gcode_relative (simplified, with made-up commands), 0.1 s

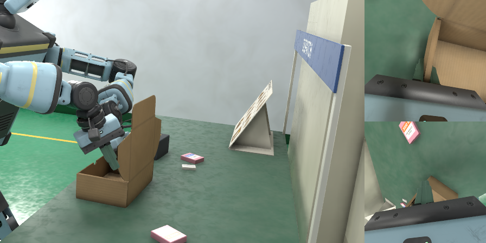R 571 -206 152, 35 31 -88, -69 -55 -47, 0. L 517 97 24, 48 0 -88, -2 -100 -1, 9. Base. Camera 962 -1235 552, -20 95 -24, 97 23 9

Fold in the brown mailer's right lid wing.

T1 G91 G1 X-12.2 Y8.0 Z-0.2 A0.0 B-0.2 C-0.3 S0.0
T2 G91 G1 X0.0 Y0.0 Z0.0 A0.0 B0.0 C0.0 S4.3
